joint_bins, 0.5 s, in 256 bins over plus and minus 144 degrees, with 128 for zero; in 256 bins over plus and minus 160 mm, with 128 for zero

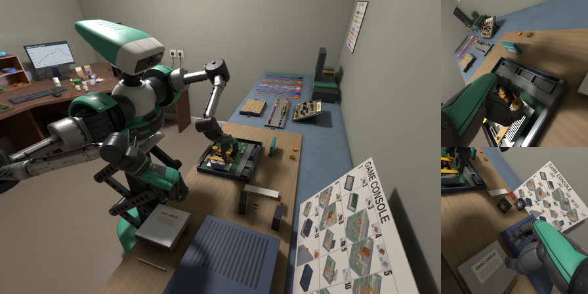R joints 110 105 -88 133 93 -64 5, 398 -324 163, 0 0 -100, 91 42 0, 32, tips 15 23 125, 23 71 126, 6 70 126, -10 40 66, -22 39 60. L joints 117 10 -111 99 85 -101 148, 470 24 80, 0 0 -100, -45 -89 0, 25, tips 15 -27 124, 24 -66 125, 6 -67 125, -10 -40 66, -21 -39 59. Torso joints 207. Base. Camera 698 -702 644, -29 78 -55, 94 34 -1

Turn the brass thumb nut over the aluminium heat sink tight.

128 128 128 128 128 128 128 84 128 128 128 128 128 128 128 128 128 128 128 128 128 128 128 126 126 129 123 132 124 134 10 129 121 125 127 129 127 128 128 127 128 128 125 128 128 126 128 128 128 128
